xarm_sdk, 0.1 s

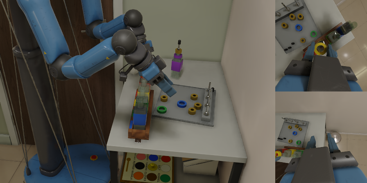R 608 -247 291, 60 29 -74, 44 -90 0, 42. L 458 -14 203, 36 -22 -91, -53 -85 -1, 42. Base. Camera 771 -1067 807, -26 80 -54, 94 33 2
right.set_servo_cartesian([608.3, -247.1, 290.9, -179.9, -41.9, 25.9])
right.set_gripper_position(380)
left.set_servo_cartesian([457.8, -14.0, 202.6, -179.6, -24.8, -32.5])
left.set_gripper_position(384)
base.move(0.0, 0.0, 0.0)

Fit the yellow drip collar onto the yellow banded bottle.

right.set_servo_cartesian([608.5, -246.8, 290.9, -179.9, -41.9, 26.0])
left.set_servo_cartesian([453.7, -20.8, 194.3, -179.8, -24.9, -32.5])
left.set_gripper_position(280)
base.move(0.1, 0.1, 0.0)
